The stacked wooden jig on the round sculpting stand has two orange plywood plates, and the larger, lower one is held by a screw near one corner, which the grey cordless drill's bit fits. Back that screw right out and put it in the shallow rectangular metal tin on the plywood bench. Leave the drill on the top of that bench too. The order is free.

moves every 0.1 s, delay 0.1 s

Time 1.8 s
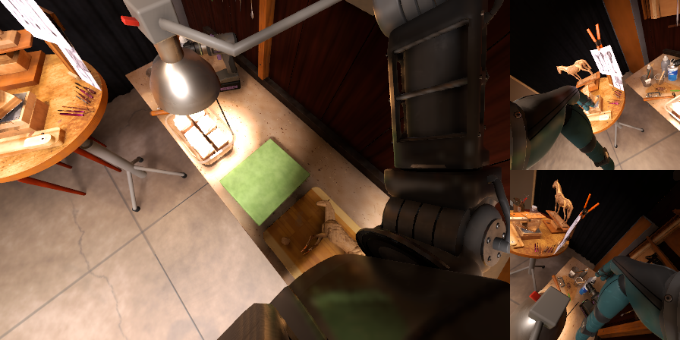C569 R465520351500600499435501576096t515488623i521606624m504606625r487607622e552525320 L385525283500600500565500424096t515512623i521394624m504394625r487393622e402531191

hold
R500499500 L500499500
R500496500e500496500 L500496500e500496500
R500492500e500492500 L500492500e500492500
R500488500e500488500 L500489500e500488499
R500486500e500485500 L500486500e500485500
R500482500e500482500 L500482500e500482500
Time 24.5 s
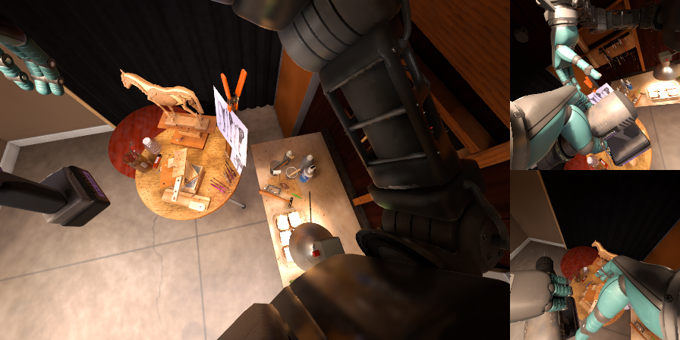C569 R422541286462585464487533593096t515488623i521606624m504606625r487607622e522528308 L402549271500600500427500431046t515485624i521423625m504424625r487423622e394547181

B504498516
B502499508
hold
hold
hold
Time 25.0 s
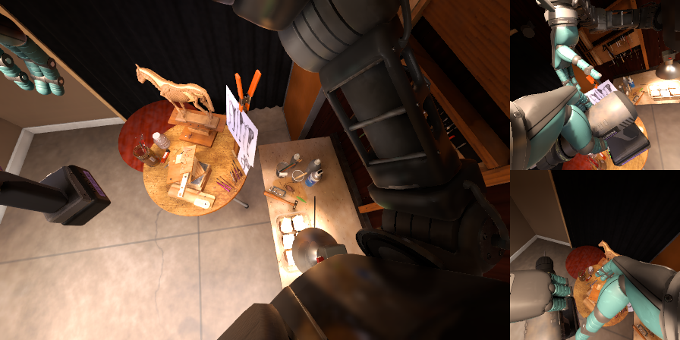C569 R422541286462585464487533593096t515488623i521606624m504606625r487607622e522528308 L402549271500600500427500431046t515485624i521423625m504424625r487423622e394547181

R502506501501501503500
R505513501502503506500
R509524502503505510500
R511531503504507514500
R513536503504507515500
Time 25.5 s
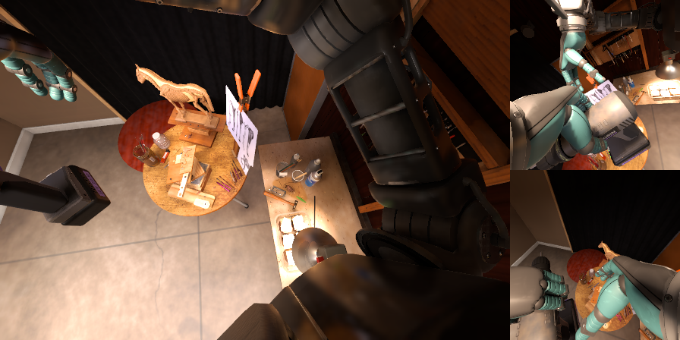C569 R424546287454583469488529595096t515488623i521606624m504606625r487607622e527531313 L402549271500600500427500431046t515485624i521423625m504424625r487423622e394547181

R513536502504507515500
R512536502505508516500
R511535501505508517500 Lt501457485
R507527496503506517500
R501517490502504516500
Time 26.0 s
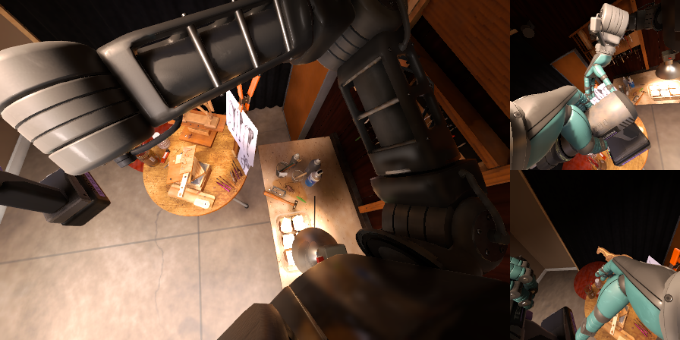C569 R430565288428568484495518598096t515488623i521606624m504606625r487607622e538540323 L402549271500600500427500431046t515485624i521423625m504424625r487423622e394547181

R494506483502503517500
R490498478502502518500
R488495476501502518500
R487494475501502518500
R487494476501502518500
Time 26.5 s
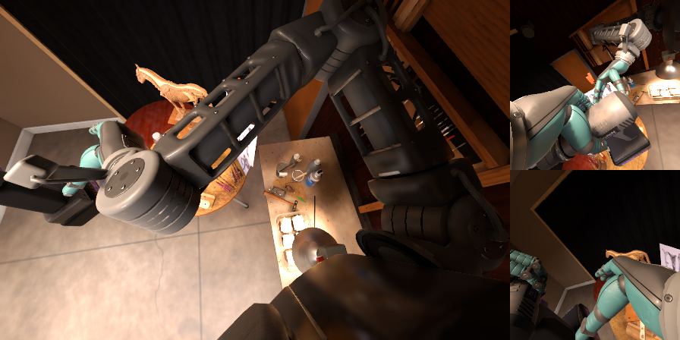C569 R426567280410542491496513599096t515488623i521606624m504606625r487607622e533545322 L402550271500600500427500431046t515485624i521423625m504424625r487423622e394547181

R487494477501501518500
R487495478501501517500e477497484
R488495479501501516500e478489481
R492496485501501512500e484487484
R495497492501500507500e492490490
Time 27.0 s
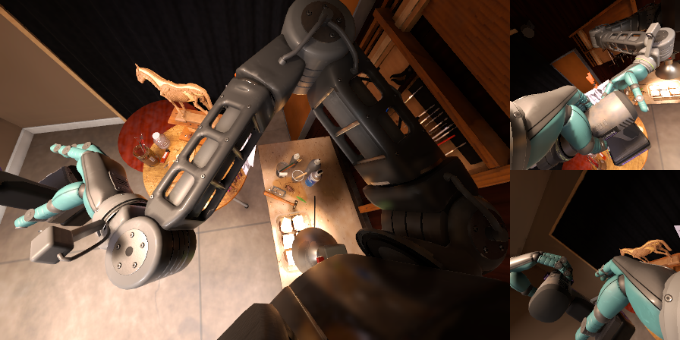C569 R419563268401513494495509599096t515488623i521606624m504606625r487607622e520544315 L402549271500600500427500431046t515485624i521423625m504424625r487423622e394546181

Re497494495
R499500500500500500500
hold
R500500500
hold
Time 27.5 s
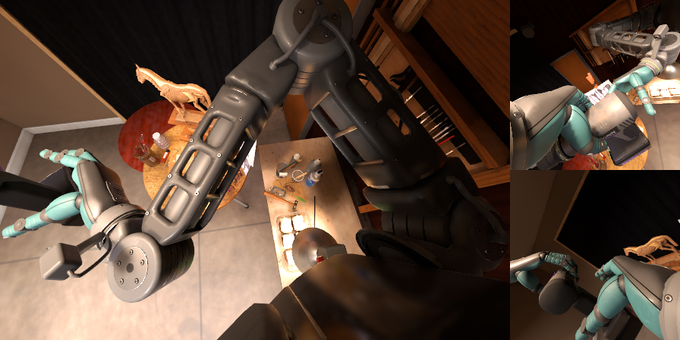C569 R418562266400507494495508600096t515488623i521606624m504606625r487607622e518542312 L402550271500600500427500431046t515485624i521423625m504424625r487423622e394547181

hold
hold
hold
R499499501
R498499501 Lt501457485m501513497
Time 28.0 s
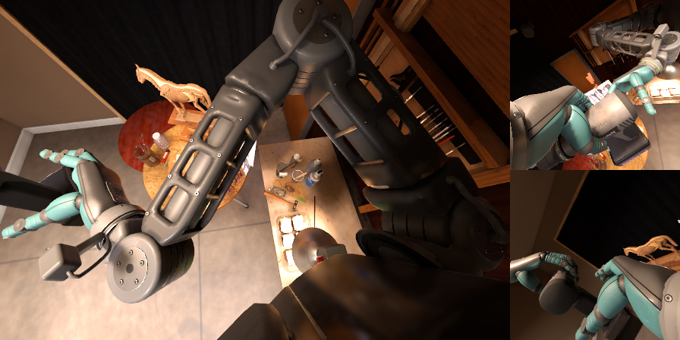C569 R418562265400507494495508600096t515488623i521606624m504606625r487607622e518542312 L402550271500600500427500431046t515485624i521423625m504424625r487423622e394547181

hold
hold
R500500500
hold
R494499500e498496497
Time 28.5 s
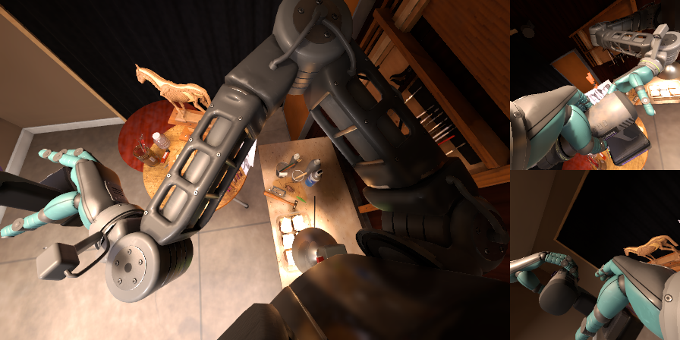C569 R418562266400507494495508600096t515488623i521606624m504606625r487607622e518542312 L402550271500600500427500431046t515485624i521423625m504423626r487423622e394547181

R485499500501499501500e495489491
R474498499e490489486
R466498499501498501500e486496485
R464498498
R467499498500499501500e484510489
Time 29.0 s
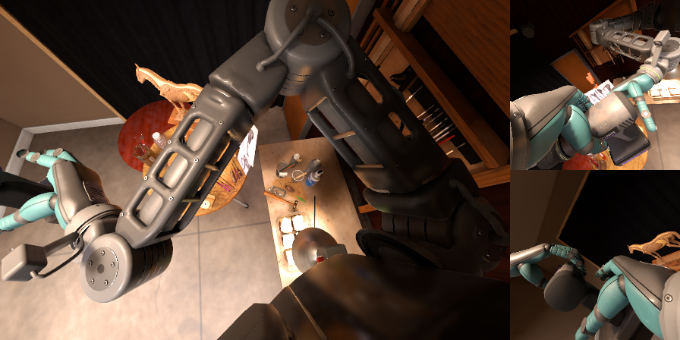C569 R408562265400506493493507600096t515488623i521606624m504606625r487607622e514539307 L402549271500600500427500431046t515485624i521423625m504423626r487423622e394546181

R472500498e485517492
R478500498e487521495
R484500499e490518496
R490500499
R494500500
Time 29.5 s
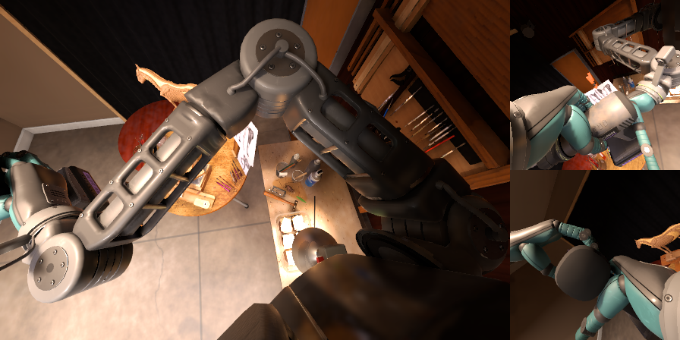C569 R395562264400505492493507599096t515488623i521607624m504606625r487607622e507546303 L402550271500600500427500431046t514485624i521424625m504424626r487423622e394547181

hold
Ri500498501 Lt504456485i500524493r500507498
hold
hold
Rt503513502i501510496m500486501r500491501
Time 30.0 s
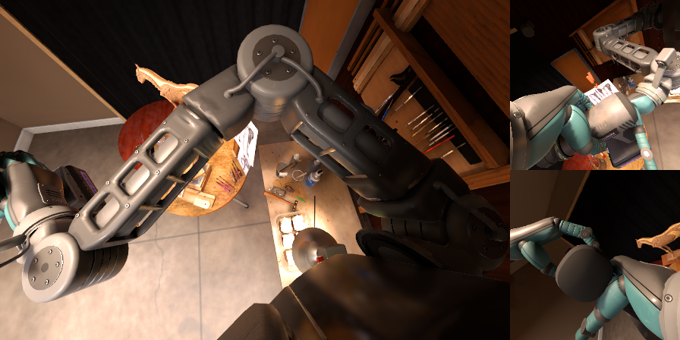C569 R394562264400505492493507600096t515487623i521607624m504606625r487607622e506547302 L402550271499600500428500431046t513485624i521424625m504424626r487423621e394546181

Rt503511501i502509496m500482501r499482503
Rm499484501r497482503
Rt501504499i502510494m499483498r497482501
Rt501506499i500506496m500483497r499482499 Lt505456485i499524494r500506499
Rt501509499i500504498m501483497r501483498
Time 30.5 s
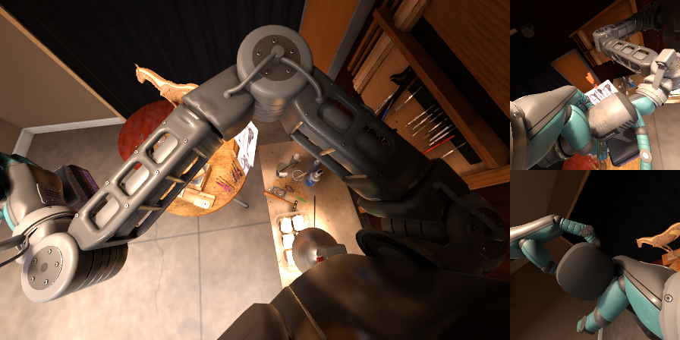C569 R394562264400505492492507599088t518499624i523617619m503587626r485587625e506547302 L402550271500600500427500431046t513485624i521424625m504424626r487422621e394547181

Rt501508499m501484495r502483497
Ri499499501m501485494r502484496
Rm501485493r502484495
Rm501486492r501485494
Rm500487491r501485493
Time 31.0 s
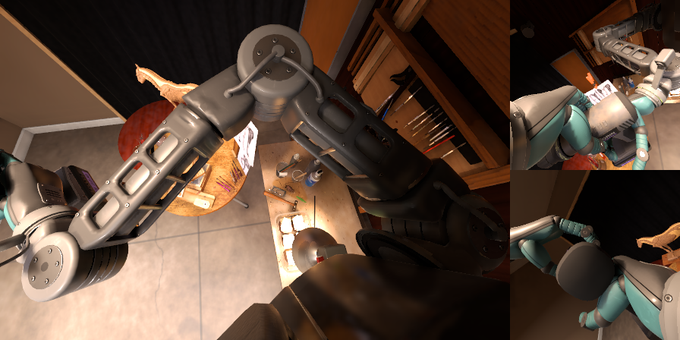C569 R394562264400505492492507599067t519508623i523621617m505560618r487561620e506547303 L402550271500600500427500431046t514485624i521424626m504424626r487422621e394547181

Rm500488490r502486492
Rt501516500m500490497r503487491
Rt500524500m501490489r502487491
Rt499528499m500490489r502488490 Lt505457485r501507499
R499500500t497524499m500490488r503490491
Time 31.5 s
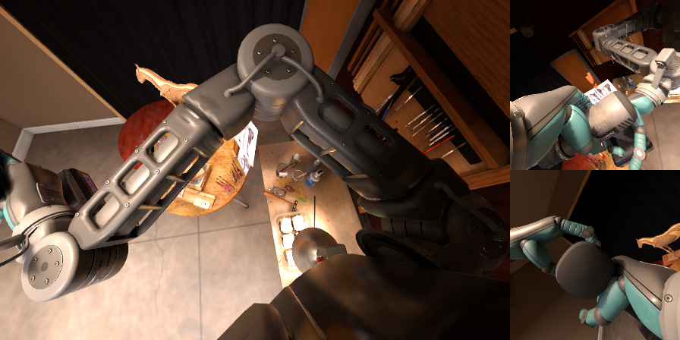C569 R394562264400505492492506599050t521516623i522620617m505542607r488544610e506547303 L402550271500600500427500431046t514485624i521424626m504424626r487422622e394547181

Rt495521499m500492488
Rt495516501m499492488
Rt496512501m499493488
Rt497511501m499493488
hold
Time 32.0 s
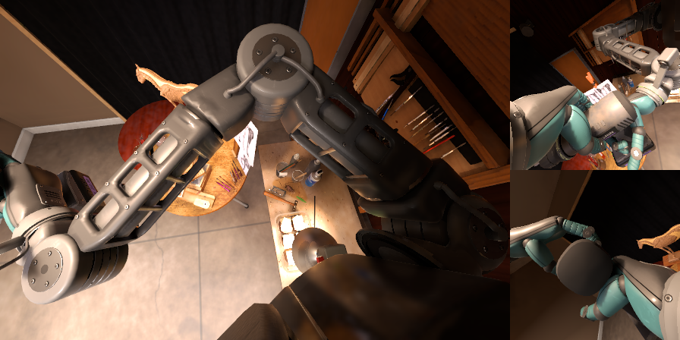C569 R394562264400505492492505600049t520515626i522620617m505538595r489541605e506547302 L402550271499600499427499431046t514485624i521424626m504423626r487422622e394546182

hold
hold
L500499500t504467492i499519496m500511497r500506499
Lt501488498i500507499m500504499r500502500
Lt500501500i500499500m500499500r500499500
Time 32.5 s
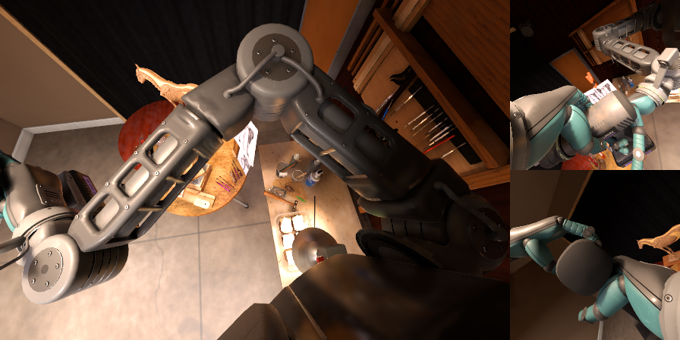C569 R394562264400505492492505600052t521512626i522620617m505538591r490541605e506547302 L402550271499600500427499431046t514485624i521424626m504423626r487422622e394547182

Lt500503500i500497500m500497500r500497500
Lt500504500i500495500m500495500r500495500
Lt501513499i500484499m500484499r500484499
Lt502516499i501480499m500482498
Lt501511500i500487500m500489499r500491499
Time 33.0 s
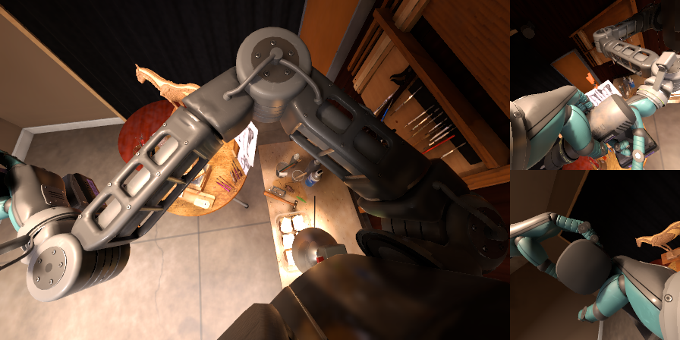C569 R394563264400504492492508599052t521512626i522620617m505538591r490540604e506548302 L402549271500600501427500431061t514492624i521416626m504416626r487415622e394546181

Lt501502500i500499500m500498499
hold
Lt500497500m500502500
hold
hold
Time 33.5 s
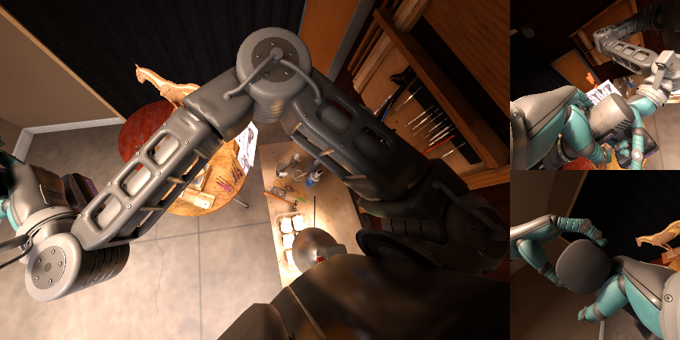C569 R394562264400504492492508599052t521512626i522620617m505538591r490540604e506548302 L402549271500600500427500431079t515501624i521406625m504406625r487406621e394547181

hold
hold
L500493500t500505500i500495500m500495500r500495500
L500486500t500507500i500493500m500492500r500493500
L500475500m500493500
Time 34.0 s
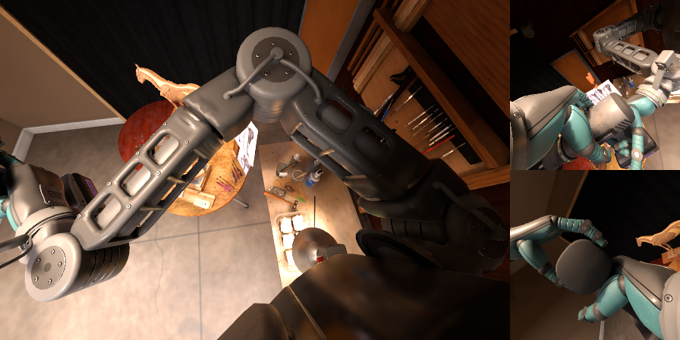C569 R394562264400503492492508599052t521512626i522620617m505538591r490540604e506548302 L402549271500600500427500431080t515501624i521405625m504406625r487405621e394546182

L499469499i500497500
L498466497501499500500
L495470492502498501500
L489479481505496502500e499493481
L483489471508493503500
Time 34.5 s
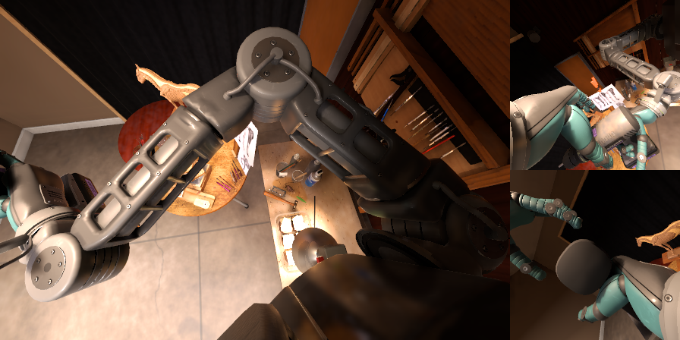C569 R394562264400503492492508599052t521512626i522620617m505538591r490540604e506548302 L401534269500600502428501430093t515507624i521399625m504399625r487399621e397540185

L478496464511492503500
L477499461511491503500
L478501462510491503500
L481501467509493503500
L487500478506495502500
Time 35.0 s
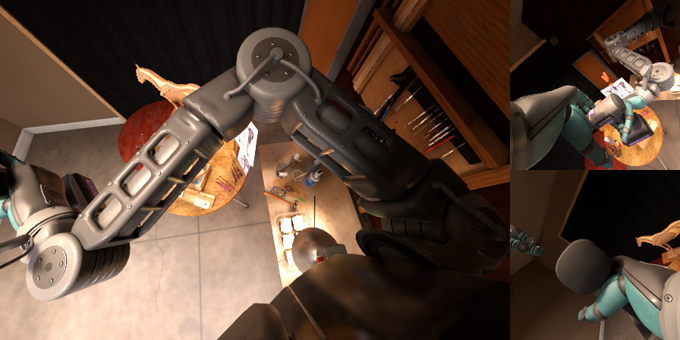C569 R394563264400503492492508599052t521512626i522620617m505538591r490540604e506548303 L390531252493598519439510422093t515507624i521399625m504399625r487399621e394546163

L492500488503497501500
hold
hold
hold
hold
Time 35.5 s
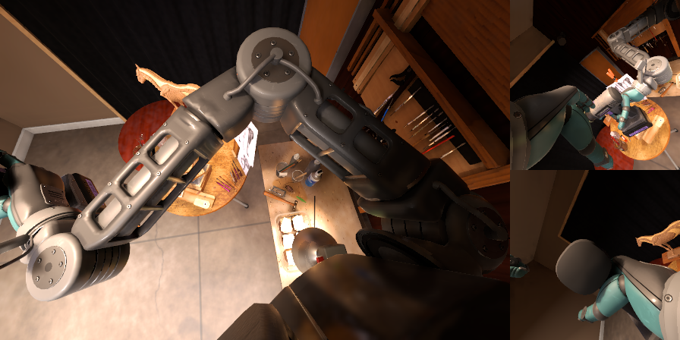C569 R394563264400503492492508599052t521512626i522620617m505538591r490540604e506548302 L387532246490596524443514419093t515507624i521399625m504399625r487399621e395549155

Lt500501500i501499500m500499500r500508501
Lt500503499i502497499m501497500r500530495
L500499500501500500500t500504499i503496499m502496500r502557471
Lt500504499m502496500r503552453
Lr503529452
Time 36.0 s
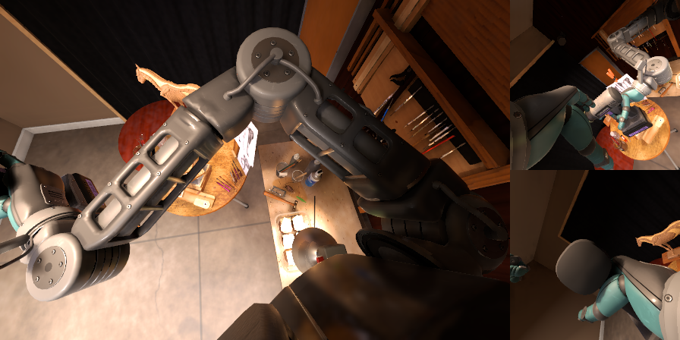C569 R394563264400503492492508599052t521512626i522620617m505538591r490540604e506548302 L387532246490596524443514419096t515510623i523396625m505396625r487431615e395549155

L499500500
hold
Lr500500496
hold
hold
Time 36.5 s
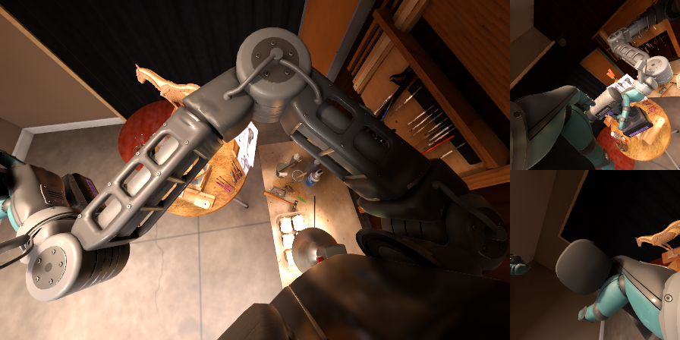C569 R394563264400503492492508599052t521512626i522620617m505538591r490540604e506548302 L387532246490596525443515419096t515512623i524394624m506394625r490460567e395549155

hold
hold
R503497504501500495500 L499508502500498501500t500492501i500504501m500505500
R506497507500499491500 L497519504499495502500t500483501i500512501m500512500e502505488
R511496513498498487500 L496532506499491502500t500484501i500513501m500512500
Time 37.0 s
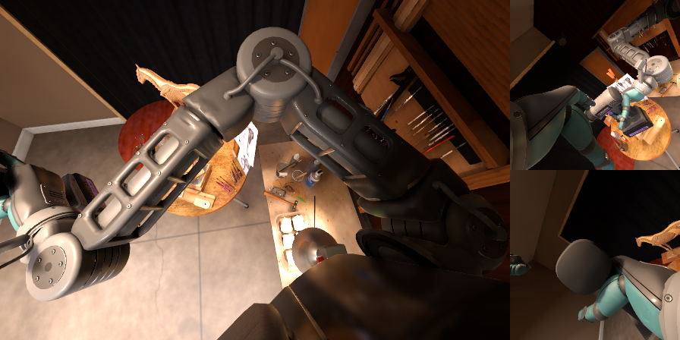C569 R394563264400505492492508599052t521512626i522620617m505538591r490540604e507548303 L386533246489596525443514419096t515511623i524395625m506395625r490460566e395550154

R514496516497498483500 L495540507500489503500t500487500i500511500m500512500
R516495518497498481500 L494546508500488503500t500486500i500511500m500512500
R516495517497497480500 L493547508500487504500t500485500i500511500m500512500
R516496518497497480500 L493548508499487504500t500485500i500511500m500512500
R517495518497497480500 L494548508499487503500t500489500i500511500m500512500
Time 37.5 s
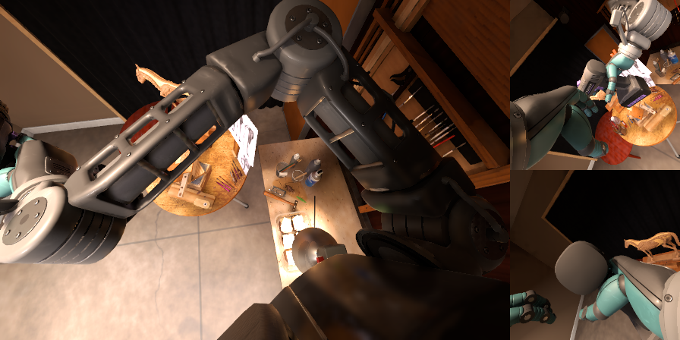C569 R401563272406530486492518598050t520515626i522620617m505538592r490537603e516543311 L383554249479596520460511409056t515487624i524415626m506415625r490460566e396556144

R516495517497497480500t497514499m499493491r500496496 L494547508500487503500t500493500i500512500m500512500
R515495517497497481500t498512500r500495495 L493546508500487504500t500499500i500506500m500505500
R515496518497497481500m499492489r500495495 L493546509500488504500t500499500i500506500m500505500
R516496519497497480500m499492488r500495495 L493547509499488504500t500498499i500503499m500502499e501506498
R516496519497497480500 L494548509499487504500t501487497i499507498m500507498r500499498e500504500
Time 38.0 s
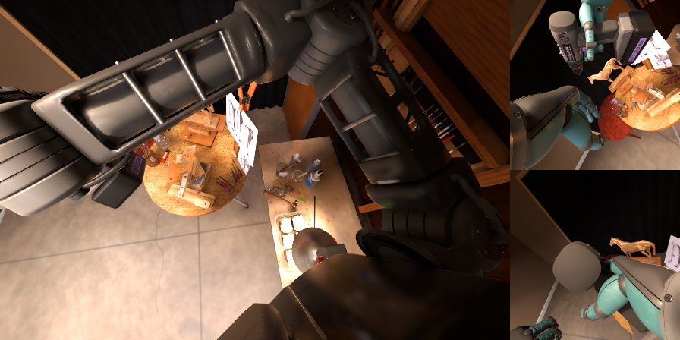C569 R410563280421557477494529596048t519516627i522620617m505539594r490535600e525539316 L380579253469594513482507402033t515477624i524428626m506428625r490460566e398562139

R516495518497497480500 L494547509500487504500t500497499i500503499m500502499r500499500
R516496518497497480500 L493548509500487503500t501490498i499506499m500505499r500500498
R515496519497497480500 L493548509500487503500t500502501i500499501m500499501r500500501
R515496519497497480500 L493548509499487504500t500506502i500497501m500498501
R515496518497497480500 L493547509499487504500t499508502
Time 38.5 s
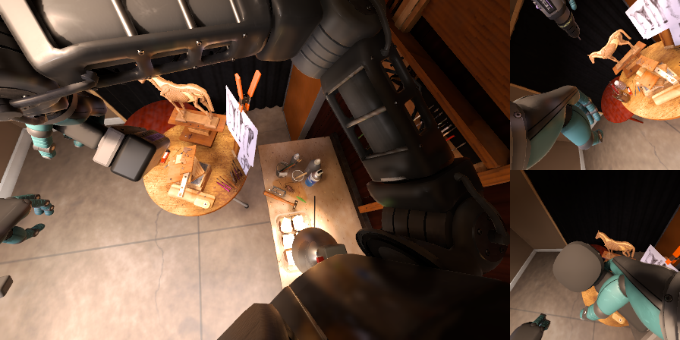C569 R420564289445577467499539592050t519515627i522620617m505539594r490534600e527538317 L376605257462593503505505400017t516467622i523436624m506434624r490460565e397566141

R515496518497498480500 L493548509500487504500
R515497518497498480500 L493548509500487504500e494512522
R513502516496497481500 L496547510501487503500
R509509513495497483500e491495491 L502544511502488503500
R503523508494497488500e492498495 L514542512505489501500
